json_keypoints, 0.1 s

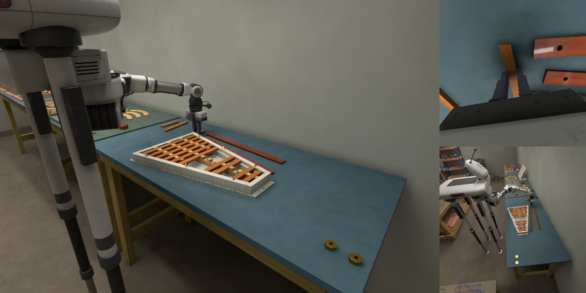R 794 192 15, 0 0 -100, 7 -100 0, 18. Base. Camera -69 -745 468, 69 61 -39, 67 -75 -1
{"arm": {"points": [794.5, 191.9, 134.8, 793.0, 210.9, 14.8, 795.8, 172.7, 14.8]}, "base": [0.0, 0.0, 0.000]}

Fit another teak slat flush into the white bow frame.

{"arm": {"points": [794.5, 191.9, 144.8, 793.7, 201.8, 24.8, 795.1, 181.8, 24.8]}, "base": [0.0, -0.2, 0.000]}
